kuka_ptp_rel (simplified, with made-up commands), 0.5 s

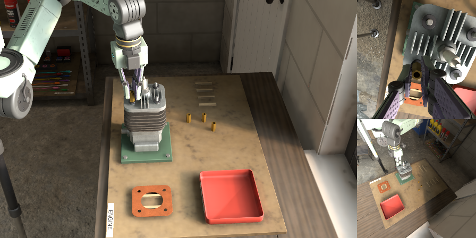R joints -73 116 61 122 52 98 -163, 558 5 236, 0 -1 -100, 97 25 0, 12. Torso joints 618. Base. Camera 593 -1036 1005, 7 76 -64, 100 -7 2

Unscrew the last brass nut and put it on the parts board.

PTP_REL {A1 5.40, A2 -8.23, A3 -3.35, A4 -0.05, A5 4.13, A6 7.91, A7 44.05}
GRIP(19.4)
